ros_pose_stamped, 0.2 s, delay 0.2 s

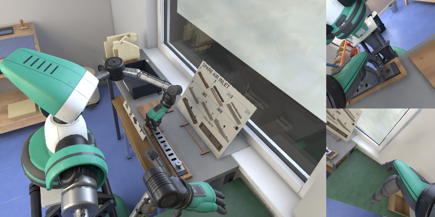R 330 -498 332, 0 0 -100, 100 0 0, 96, tips 15 -12 123, 21 106 124, 4 106 125, -13 107 122, -28 104 102. L 439 91 52, 0 0 -100, 100 6 0, 20, tips 15 -29 125, 23 -64 125, 5 -62 124, -10 -42 56, -22 -42 51. Base. Camera 123 -771 981, 29 69 -67, 92 -39 0
right_pose: {position: {x: 0.3295, y: -0.4982, z: 0.3322}, orientation: {x: -0.707, y: -0.707, z: 0.001, w: 0.001}}
right_gripper: {position: 0.0960}
right_thumb: {thumb_x: 0.0149, thumb_y: -0.0120, thumb_z: 0.1231}
right_index: {index_x: 0.0211, index_y: 0.1056, index_z: 0.1242}
right_middle: {middle_x: 0.0039, middle_y: 0.1063, middle_z: 0.1253}
right_ring: {ring_x: -0.0126, ring_y: 0.1067, ring_z: 0.1216}
right_little: {little_x: -0.0282, little_y: 0.1043, little_z: 0.1022}
left_pose: {position: {x: 0.4392, y: 0.0911, z: 0.0523}, orientation: {x: 0.687, y: 0.726, z: 0.001, w: 0.003}}
left_gripper: {position: 0.0195}
left_thumb: {thumb_x: 0.0150, thumb_y: -0.0286, thumb_z: 0.1245}
left_index: {index_x: 0.0232, index_y: -0.0640, index_z: 0.1251}
left_middle: {middle_x: 0.0054, middle_y: -0.0623, middle_z: 0.1243}
left_ring: {ring_x: -0.0104, ring_y: -0.0421, ring_z: 0.0560}
left_little: {little_x: -0.0218, little_y: -0.0416, little_z: 0.0511}
base: {forward: 0.0000, left: 0.0000, turn_left: 0.000}

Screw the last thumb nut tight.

right_pose: {position: {x: 0.3288, y: -0.4975, z: 0.3330}, orientation: {x: -0.707, y: -0.707, z: 0.000, w: 0.000}}
left_pose: {position: {x: 0.4387, y: 0.0920, z: 0.0526}, orientation: {x: 0.739, y: 0.674, z: 0.006, w: 0.000}}
left_gripper: {position: 0.0226}
left_thumb: {thumb_x: 0.0147, thumb_y: -0.0269, thumb_z: 0.1247}
left_index: {index_x: 0.0234, index_y: -0.0650, index_z: 0.1251}
left_middle: {middle_x: 0.0052, middle_y: -0.0650, middle_z: 0.1245}
left_ring: {ring_x: -0.0103, ring_y: -0.0415, ring_z: 0.0560}
left_little: {little_x: -0.0214, little_y: -0.0416, little_z: 0.0510}
base: {forward: 0.0001, left: 0.0000, turn_left: 0.000}
